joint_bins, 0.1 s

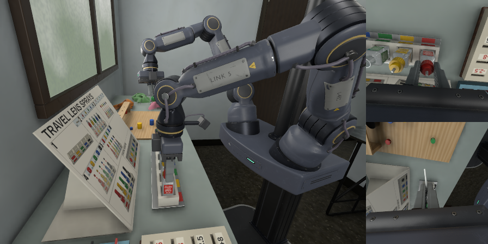R joints 20 23 12 85 -6 72 82, 481 -283 193, 0 32 -95, -100 -1 0, 2. L joints 1 46 22 82 -39 66 -157, 539 122 96, 0 0 -100, 21 98 0, 26. Torso joints 528. Base. Camera 678 508 410, -38 -85 -37, -92 39 6

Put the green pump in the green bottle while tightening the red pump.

128 128 128 128 128 128 128 0 128 128 128 128 128 128 128 95 128 128 128 128
